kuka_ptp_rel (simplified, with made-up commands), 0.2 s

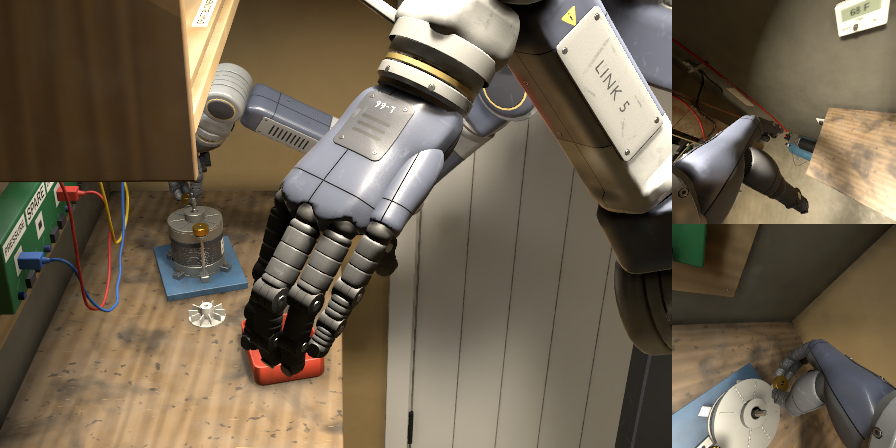R joints 65 46 -35 80 0 -92 45, 432 -611 976, 0 0 -100, 21 -98 -1, 16, tips 16 31 124, 24 62 125, 6 63 125, -10 40 59, -21 40 54. L joints 23 104 -28 51 33 -109 27, 626 278 1353, 4 -8 -100, -93 -36 -1, 96, tips 15 12 123, 21 -106 124, 4 -106 125, -13 -107 122, -28 -104 102. Torso joints 632. Base. Camera 850 722 1678, -40 -78 -48, -89 46 0

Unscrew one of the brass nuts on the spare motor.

R: PTP_REL {A1 1.53, A2 -0.68, A3 -0.06, A4 1.10, A5 2.59, A6 2.18, A7 -5.12}
R: GRIP(1.6)
R: SET_ring({ring_x 0.1, ring_y 0.8, ring_z -1.6})
R: SET_little({little_x -0.2, little_y 0.4, little_z -1.0})
